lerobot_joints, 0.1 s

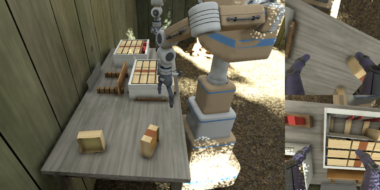R joints 107 48 -115 118 -74 4 78, 340 -314 236, 0 0 -100, 16 99 0, 111, tips 0 -64 146, 0 64 146. L joints 99 21 -124 97 -60 5 89, 389 217 167, -1 2 -100, -26 97 2, 111, tips 0 64 146, 0 -64 146. Torso joints 631. Base. Camera 565 952 728, -7 -81 -58, -99 11 -4
{"right_j1.pos": 107.1, "right_j2.pos": 47.5, "right_j3.pos": -114.8, "right_j4.pos": 118.4, "right_j5.pos": -73.8, "right_j6.pos": 4.0, "right_j7.pos": 78.4, "right_grip.pos": 88, "right_thumb_x.pos": 0.0, "right_thumb_y.pos": -64.1, "right_thumb_z.pos": 146.5, "right_index_x.pos": 0.0, "right_index_y.pos": 64.0, "right_index_z.pos": 146.3, "left_j1.pos": 99.2, "left_j2.pos": 21.2, "left_j3.pos": -123.5, "left_j4.pos": 96.9, "left_j5.pos": -60.4, "left_j6.pos": 4.8, "left_j7.pos": 89.5, "left_grip.pos": 88, "left_thumb_x.pos": 0.0, "left_thumb_y.pos": 64.1, "left_thumb_z.pos": 146.0, "left_index_x.pos": 0.0, "left_index_y.pos": -63.5, "left_index_z.pos": 146.5, "t1.pos": 631.3, "forward.pos": 0.0, "left.pos": 0.0, "turn_left.pos": 0.0}

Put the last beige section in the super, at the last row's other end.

{"right_j1.pos": 107.1, "right_j2.pos": 47.8, "right_j3.pos": -114.8, "right_j4.pos": 118.7, "right_j5.pos": -73.8, "right_j6.pos": 3.9, "right_j7.pos": 78.5, "right_grip.pos": 88, "right_thumb_x.pos": 0.0, "right_thumb_y.pos": -64.0, "right_thumb_z.pos": 146.5, "right_index_x.pos": 0.0, "right_index_y.pos": 63.7, "right_index_z.pos": 146.3, "left_j1.pos": 99.3, "left_j2.pos": 21.1, "left_j3.pos": -123.5, "left_j4.pos": 97.1, "left_j5.pos": -60.5, "left_j6.pos": 4.8, "left_j7.pos": 89.7, "left_grip.pos": 88, "left_thumb_x.pos": 0.0, "left_thumb_y.pos": 64.2, "left_thumb_z.pos": 146.0, "left_index_x.pos": 0.0, "left_index_y.pos": -63.2, "left_index_z.pos": 146.5, "t1.pos": 631.3, "forward.pos": 12.6, "left.pos": 24.3, "turn_left.pos": 6.0}
